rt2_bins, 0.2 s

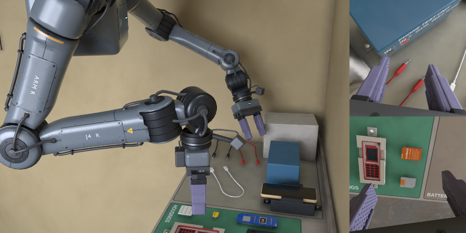R 247 -204 184, 1 1 -100, -2 -100 -1, 94. L 499 334 116, 26 -48 -84, -89 -46 -2, 52. Base. Camera 188 -970 623, 2 95 -31, 100 -3 -3

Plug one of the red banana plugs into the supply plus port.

0 128 128 128 128 128 128 0 130 136 106 122 128 118 113 128 128 128
